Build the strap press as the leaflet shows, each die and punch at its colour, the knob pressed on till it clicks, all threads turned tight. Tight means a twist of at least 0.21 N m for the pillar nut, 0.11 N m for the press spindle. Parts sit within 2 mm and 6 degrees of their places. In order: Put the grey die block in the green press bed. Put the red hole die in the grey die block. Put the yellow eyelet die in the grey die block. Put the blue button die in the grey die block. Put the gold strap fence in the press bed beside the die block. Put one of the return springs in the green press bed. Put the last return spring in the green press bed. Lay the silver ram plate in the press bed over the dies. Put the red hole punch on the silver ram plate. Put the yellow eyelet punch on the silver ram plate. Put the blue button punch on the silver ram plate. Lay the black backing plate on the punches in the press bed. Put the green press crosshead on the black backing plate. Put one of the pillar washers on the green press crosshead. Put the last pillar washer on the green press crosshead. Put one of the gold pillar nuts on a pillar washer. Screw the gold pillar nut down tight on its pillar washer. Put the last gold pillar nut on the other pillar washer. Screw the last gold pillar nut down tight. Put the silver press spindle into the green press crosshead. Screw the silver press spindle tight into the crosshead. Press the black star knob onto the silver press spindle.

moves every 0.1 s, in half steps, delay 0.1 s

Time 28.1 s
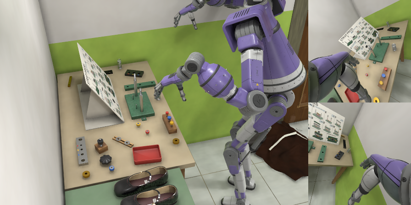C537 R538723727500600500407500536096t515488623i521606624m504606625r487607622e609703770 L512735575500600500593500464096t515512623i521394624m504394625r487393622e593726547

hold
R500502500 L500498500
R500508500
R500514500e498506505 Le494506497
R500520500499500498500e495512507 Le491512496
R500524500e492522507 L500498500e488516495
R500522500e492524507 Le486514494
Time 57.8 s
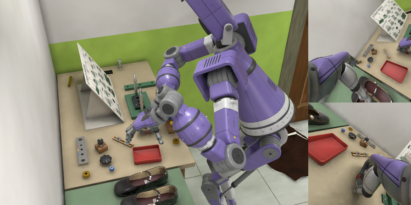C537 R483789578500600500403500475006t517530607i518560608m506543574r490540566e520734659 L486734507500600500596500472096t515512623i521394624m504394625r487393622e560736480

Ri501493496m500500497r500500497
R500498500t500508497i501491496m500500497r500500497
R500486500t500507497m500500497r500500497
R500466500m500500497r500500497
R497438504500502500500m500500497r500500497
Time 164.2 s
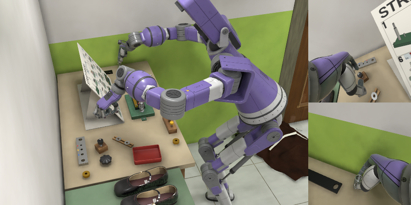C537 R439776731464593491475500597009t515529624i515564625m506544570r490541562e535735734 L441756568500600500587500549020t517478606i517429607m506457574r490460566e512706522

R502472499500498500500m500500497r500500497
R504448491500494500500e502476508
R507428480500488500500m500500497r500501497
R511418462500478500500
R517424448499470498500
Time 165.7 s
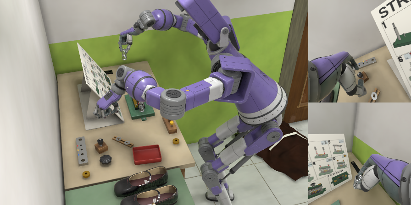C537 R453739692480593469416500554009t515529624i515564625m507544563r490542556e538723739 L441756568500600500587500549020t517478606i517429607m506457574r490460566e512706522

R520478437499464498500
R521480438499464498500
R520482437498462501500
R520482437498462501500
R520484437499464498500
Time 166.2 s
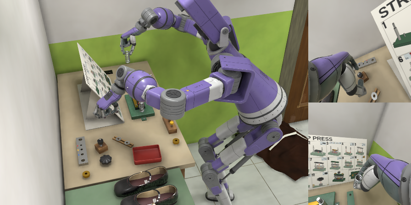C537 R459734675491593464403500522009t515529624i515564625m507544563r490542556e534723737 L441756568500600500587500549020t517478606i517429607m506457574r490460566e512706522

R520488437499466498500e476496486
R521490434500464500500
R520492437500464500500
R520496437497464499500
R520502439497466499500
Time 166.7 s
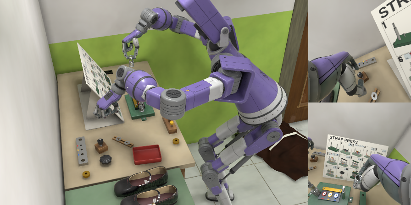C537 R465732658504593463401500489009t515529624i515564625m507544563r490542556e527723732 L441756568500600500587500549020t517478606i517429607m506457574r490460566e512706522

R516510453500474500500
R510516467500482500500
R505512484
Rt502514496m500501500r500501500
hold
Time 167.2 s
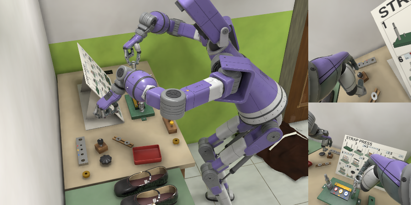C537 R467734650509593464403500475010t515529624i515564625m507544563r490542556e524725729 L441756568500600500587500549020t517478606i517429607m506457574r490460566e512706522

R500500500
hold
hold
hold
R501502502499500498500
R502506504496500497500
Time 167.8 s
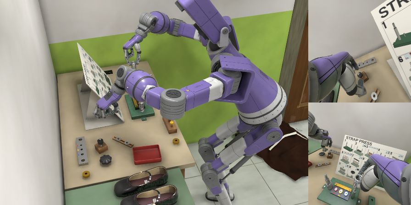C537 R467734650510593464403500475010t516529624i515564625m507545563r490543556e524725729 L441756568500600500587500549020t517478606i517429607m506457574r490460566e512706522

R501512502
R500518500
R500532500
R500542500
R500538500
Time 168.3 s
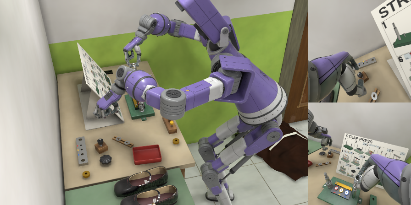C537 R468740650511592462403501475010t516529624i515564625m507545563r490543556e527729730 L441756568500600500587500549020t517478606i517429607m506457574r490460566e512706522

R500528500
R500520500
R500516500
R500510500
hold
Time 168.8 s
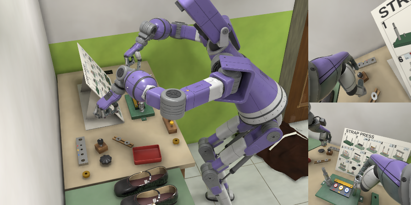C537 R468746650511592462403501475010t516529624i515564625m507545563r490543556e528731731 L441756568500600500587500549020t517478606i517429607m506457574r490460566e512706522

hold
hold
hold
R500516500e505498504
R500536500
R501552502
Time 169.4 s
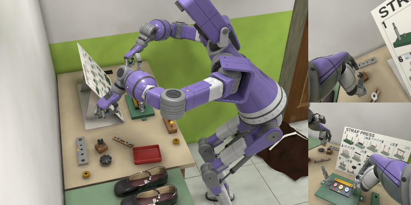C537 R467750650511592462403501475010t516529624i515564625m507545563r490543556e529731732 L441756568500600500587500549020t517478606i517429607m506457574r490460566e512706522

R501560502
R500566500
R500566500
R500554500
R500544500
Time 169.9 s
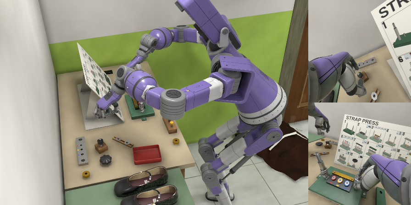C537 R468766650511592462403501475010t516529624i515564625m507545563r490543556e533738732 L441756568500600500587500549020t517478606i517429607m506457574r490460566e512706522

R500530500
R500520500
hold
hold
hold
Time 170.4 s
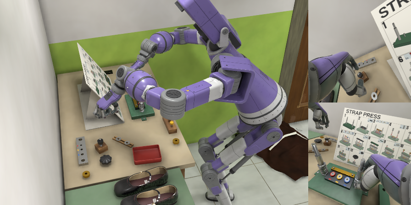C537 R468771650510592462403501475010t516529624i515564625m507545563r490543556e534740732 L441756568500600500587500549020t517478606i517429607m506457574r490460566e512706522

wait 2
Rt500507498i501492498
Rt501500500i500499500
Rt500499500i500501500
Rt500499500i500502500
Rt500498500i500502500
Rt500498500i500503500
Rt500492500i500508500m500499504r500498504
Rt499493500m500499506r500499505
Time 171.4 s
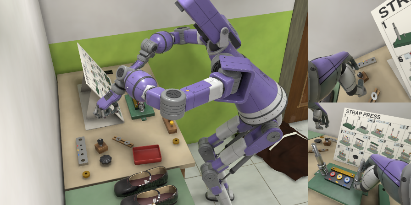C537 R468771650510592462403501475015t516526624i515568626m507545563r490543556e534739732 L441756568500600500587500549020t517478606i517429607m506457574r490460566e512706522

Rt499495500m500500506r500499505
Rm500500506r500499505
Rm500500505r500499505
Rm500499504r500499504
hold
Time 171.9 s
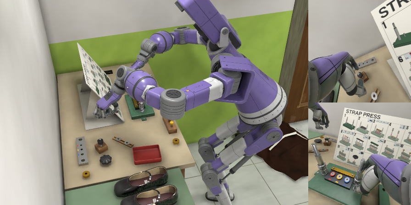C537 R468771650510592462403501475024t515520624i515574626m507544572r490541564e534739732 L441756568500600500587500549020t517478606i517429607m506457574r490460566e512706522

hold
R500490500
R500470500m499500501
R500448500
R500434500
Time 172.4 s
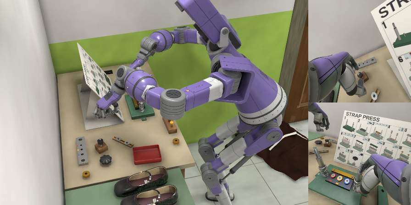C537 R467765650510592462403501476024t515520625i515574626m506543574r490540566e533738732 L441756568500600500587500549020t517478606i517429607m506457574r490460566e512706522

R502436499
R500448500e486472499
R500466500e491480500
hold
R500498500
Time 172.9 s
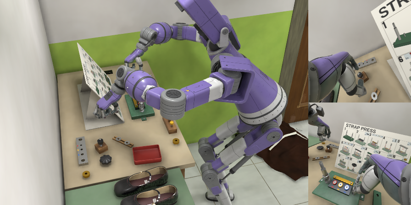C537 R468754650510592462403501476024t515520625i515574626m506543574r490540566e530733732 L441756568500600500587500549020t517478606i517429607m506457574r490460566e512706522

R500500500
hold
R500496500 L500494500e498514501
R500482500e500504491 L500480500e498530501
R500464500501500502500e499500485 L500464500e499532503
R500452500e498490483 L500452500501500502500e500522509
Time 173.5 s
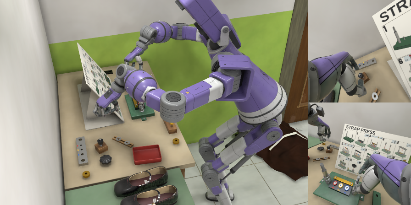C537 R468751650510592462403501475024t515520625i515574626m506543574r490540566e530733731 L441753568500600500587500549020t517478606i517429607m506457574r490460566e512709522

R500442500e496478484 L500444500e500514513
R500444500e496474484 L500446500e500506516
R498458501e501474488 L500458500e500500516
R500462500e503474489 L500462500e501498518
R500466500e505476488 L500466500e502502521
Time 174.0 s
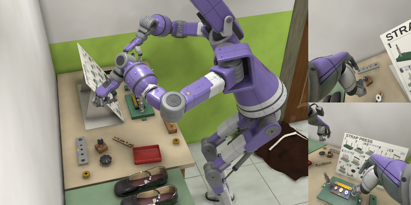C537 R468736651510592462403500475024t515520625i515574626m506543574r490540566e530726727 L441738568499600501587500549020t517478606i517429607m506457574r490460566e512712527

R500480500e509482486 L500480500e506510524
R500494500499500498500e506496490 L500496500499500498500e503522523
Re502506495 L500506500e501522515
hold
hold
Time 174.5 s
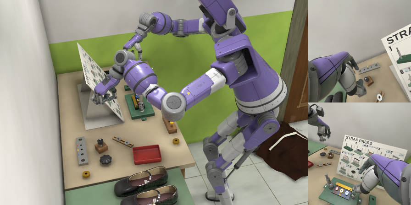C537 R468734650511592462403501475024t515520625i515574626m506543574r490540566e531725725 L441736568500600500587500549020t517478606i517429607m506457574r490460566e513716531

R500498500
Li500499501
Lt500502505i500495507m499500506
Lt501512514i501484515m499496523
Lt500524517i504473516m498473544
Lt499530511i505473509m500449544
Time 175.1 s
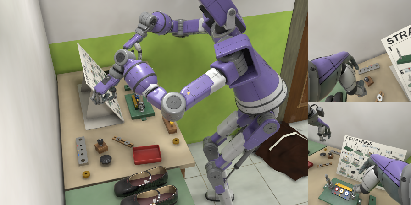C537 R468734650511592462403501475024t515520625i515574626m506543574r490540566e531725725 L441736568500600500587500549026t517481612i517423616m506457582r490460566e513716531

Lt499522504i505485503m499442527
Lt498511500i504495500m502466507
Lt499505499i502498499m502482499
hold
R498500501503500501500 L495502498t500496501i500502500m501503500
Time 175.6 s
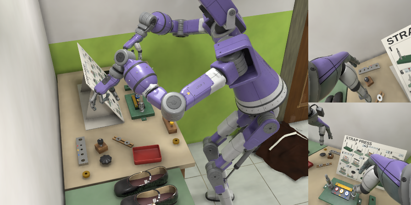C537 R468734650511592462403501475024t515520625i515574626m506543574r490540566e531725725 L441736568500600500587500549096t515512623i523397625m506396625r490460566e513715531

R494498506511500503500 L475516486500506500500t500490501i501507500m500512500
R490498510521500505500 L454532473500512500500t499489501i501508499m500512500
R484500513527500508500 L438548461500514500500t499487500m500512500
R483500514533500510500 L429558457501516502500t500488500i500508499m500512500
R482502517533500510500 L430566458499518503500t500495500i500501500m500501500
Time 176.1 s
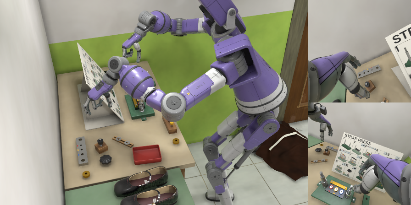C537 R465734653507596475403501475024t515520625i515574626m506543574r490540566e528722723 L432742563501600500590499543077t515500624i524407625m507408625r490460566e513716531

R483502516530500509500 L433570461499518503500t500495500i500506500m500503500r500500499
R486506512524500507500 L440576464499516503500t500498500m500503500r500501500
R491508509519500506500 L445584466499514503500t500496500i500505500r500500501
R496506505 L456586474499510503500i500502500m500501500r500500501
R498502501503500501500 L467584481499508503500t500492499i500505500m500503499r500499498
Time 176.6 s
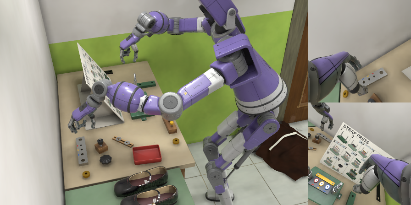C537 R461735658500600500403500476024t515520625i515574626m506543574r490540566e523719720 L414764552501600500596499528060t515491624i524415625m507416625r490460566e509720540

L482564492t500499500i500502500m500501500r500500499
L494544497t500494500i500505500m500505500r500500499
L499522498t500503500i500499500m500499500r500500501
L500508500t500502500i500499500m500499500
hold
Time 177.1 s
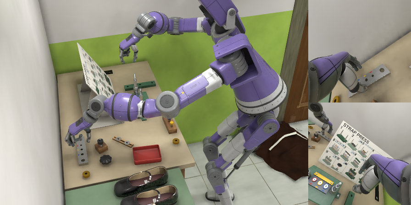C537 R461735658500600500403500476024t515520625i515574626m506543574r490540566e523719720 L411776550500600500597500525053t515487624i524418625m506419625r490460566e509723544

hold
hold
L499522498
L499544498502502499500
L500546500
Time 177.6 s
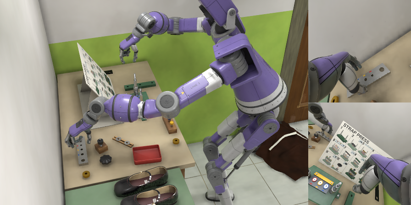C537 R461735658500600500403500476024t515520625i515574626m506543574r490540566e523719720 L411779550500600500597500525057t515489624i524417625m507417625r490460566e509723544

L498534501500500500500t500497500i500503500m500503500
L500526500t500495500i500505500m500505500
L500522500t500495500i500505500
Lt500495500i500505500m500505500
Lt500496500i500505500m500505500
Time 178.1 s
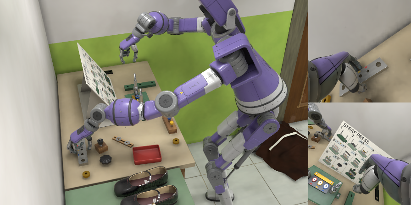C537 R461735658500600500403500476024t515520625i515574626m506543574r490540566e523719720 L411787550500600500597500524046t515484624i524423625m506423625r490460566e508726549

Lt500496500i500505500m500505500
Lt500496500i500505500m500505500
Lt500496500i500505500m500502500
L500502500t500496500i500499500m500499500
Li499502499m500503499
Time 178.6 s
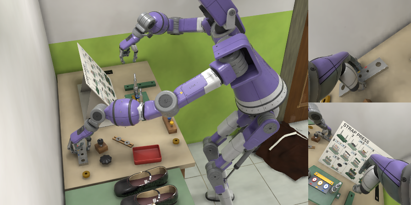C537 R461735658500600500403500476024t515520625i515574626m506543574r490540566e523719720 L410787550500600500597500525038t515479624i524427626m507426625r490460566e508726549

Lt501487497i499507499m500508498r500500498
Lt502478494i499513497m499513496r500500497
Lt502476493i499514497m499513496
L500498500t502475493i498514497m499513496r500500497
L500486500r500500497
L503468501500502500500e505490475
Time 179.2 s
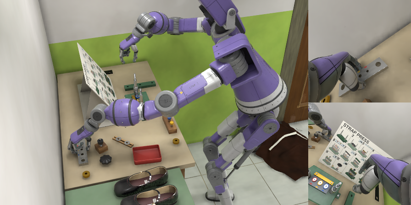C537 R461735658500600500403500476024t515520625i515574626m506543574r490540566e523719720 L410787550500600500597500524035t515477624i524428625m506428625r490459563e508726549

L512440505501512502500r500500497
L526422511501522502500
L540420515500530500500
L544434519500536500500i499513497r500499498
L545446521502538499500
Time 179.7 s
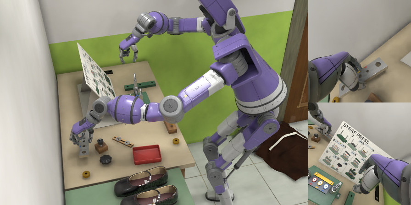C537 R461735658500600500403500476024t515520625i515574626m506543574r490540566e523719720 L417772553500600500600501507035t515478624i523429625m506429625r490459559e515724533

L545456521502538499500
L546460523502540499500r500499498
L544466522500538500500
L540466524500538500500
L538468525502538499500e514486476
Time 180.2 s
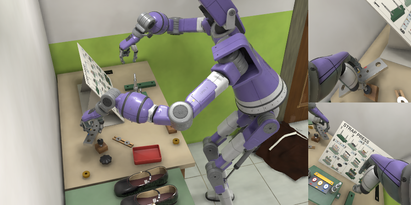C537 R461735658500600500403500476024t515520625i515574626m506543574r490540566e523719720 L428764558500600500597500476035t515478624i523429625m506429625r490458556e521723525

L539470527502540499500e512486480
L539470527502540499500e512488484
L538470527502540499500e508492489
L536474528500538500500e504492491
L534476529500538500500
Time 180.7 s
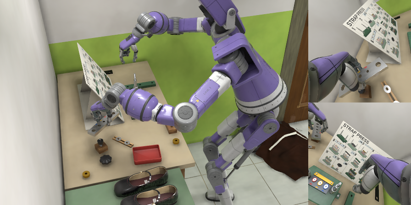C537 R461736658500600500403500476024t515520625i515574626m506543574r490540566e523719720 L439757565500600500580500440035t515478624i523429625m506429625r490458556e524720519

L534474529500538500500
L534478529502538499500
L532478530502538499500
L530480531500538500500
L530480534500538500500
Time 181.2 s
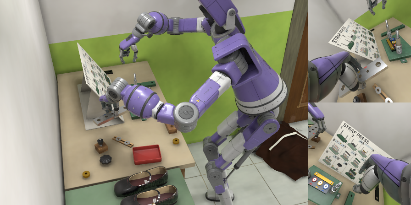C537 R461735658500600500403500476024t515520625i515574626m506543574r490540566e523719720 L448752573500600500555500416035t515478624i523429625m506429625r490458556e523719520

L529482532500538500500
L528482535502538499500
L528482535502538499500
L524484532500534500500
L516488521499522498500t501475492i499513497r500499500
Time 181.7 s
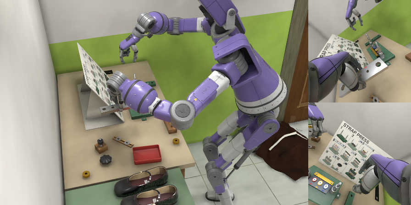C537 R461735658500600500403500476024t515520625i515574626m506543574r490540566e523719720 L456749582500600500522500403035t515478624i523429625m506429625r490458556e520719524

hold
hold
hold
L511492517500516500500
L520486533500532500500
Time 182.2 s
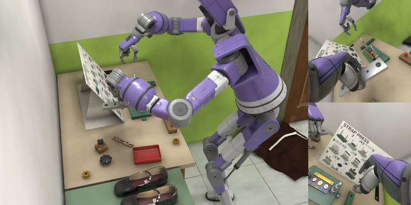C537 R461735658500600500403500476024t515520625i515574626m506543574r490540566e523719720 L457748583501600500515500401035t514478624i524429625m506428625r490457556e518719525

R501500502 L522484540501538502500
L521486539500536500500
L521486539500538500500e477490528
L519486540500538500500e474488532
L520486541500538500500e474490537
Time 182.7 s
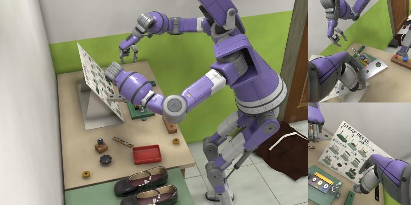C537 R461735658500600500403500476024t515520625i515574626m506543574r490540566e523719720 L463745594500600500480500402035t514478624i524429625m506428625r490457556e512718533

L518488542500538500500e474492541
L517488543500538500500e474492544
L517488543500538500500e473492546
L515488544500538500500e475490550
L513490545500538500500e476486552
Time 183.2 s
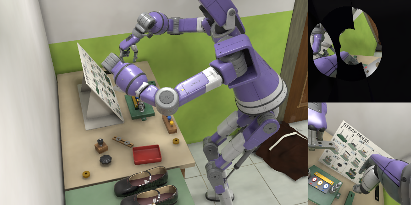C537 R461736658500600500403500476024t515520625i515574626m506543574r490540566e523719720 L467743604500600500451500413035t514478624i524429625m506428625r490457556e507716542

L513490545500538500500e476480552
L511492546500538500500e476472549
L509492547500538500500e479466550
L509494547498538501500e480466556
L509494550500536500500e484466559
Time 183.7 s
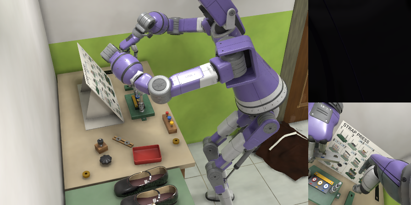C537 R461735658500600500403500476024t515520625i515574626m506543574r490540566e523719720 L470742617501600500421500439035t514478624i524429625m506428625r490457556e500709559

L509496550500538500500e486462562
L507498551500538500500e489462567
L503500548501536502500t503475493e494468569
L503508539501528502500e497474558
L504512528498520501500e500480543
